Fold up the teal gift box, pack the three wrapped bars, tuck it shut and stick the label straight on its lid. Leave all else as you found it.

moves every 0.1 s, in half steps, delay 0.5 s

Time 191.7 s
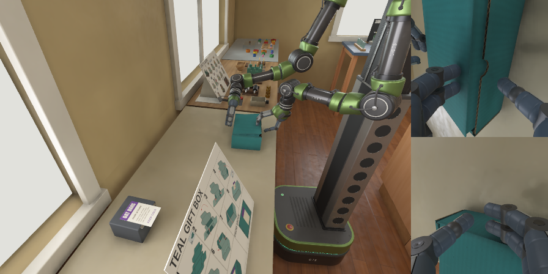C535 R530657505478585453504549587012t500485646i512514647m488514647e625590549 L573658497434574512573567487043t500530645i512470647m488470647e655594429

R499478516500502500500 L502480500
R499480514500502500500 L506462500
R499482514 L512448497i500499500m500499500
R501486512500502500500 L516442497m500498500
R501488508 L518446497
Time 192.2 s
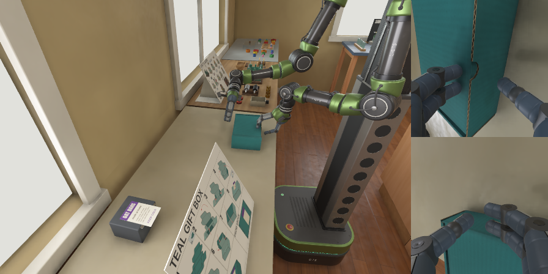C535 R528651509477585453505549587012t500485646i512514647m488514647e626591550 L574662497434574512573567487041t500530645i512472646m488471647e655594429

R502492506 L514464497i500499500
hold
L502494500
hold
hold
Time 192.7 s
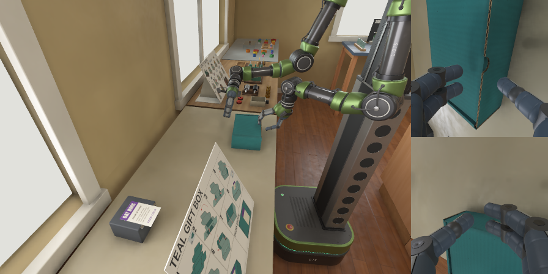C535 R528647512476585453506549587012t500485646i512514647m488514647e627591551 L575654497434574513573567487040t500530645i512472646m488473646e656594428

hold
R502498498
hold
R502498498
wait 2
R493496492511490515500t500492500i500508500m500508500 L527494506510490493500t500492500i500508500m500508500
R483496487522480531500t500484500i500517500m500517500 L553488510521480486500t500488500i500512500m500511500
R476496480531470544500t500477500i500524500m500524500 L583482516533470480500t500488500i500512500m500511500
